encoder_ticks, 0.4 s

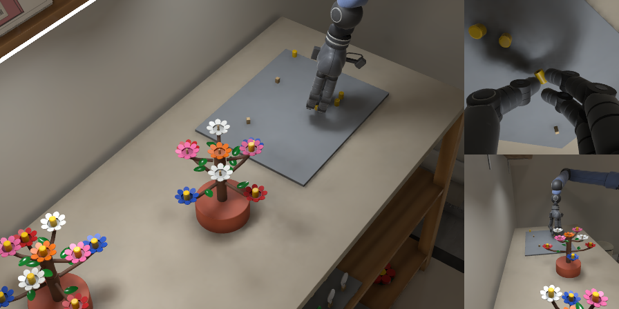R joints 110 62 -116 120 -64 1 46, 685 -327 53, 18 19 -97, -21 96 15, 2, tips 0 -13 177, 15 13 178, -15 10 178. Torso joints 551. Base. Camera 307 1153 1390, 27 -65 -71, -93 -36 -3
3304,2753,731,3418,1321,2065,2571,2,0,-13,177,15,13,178,-15,10,178,551,0,0,2048

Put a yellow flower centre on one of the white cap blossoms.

3276,2855,737,3515,1463,1918,2626,0,0,-11,176,15,10,177,-15,11,177,551,0,0,2048
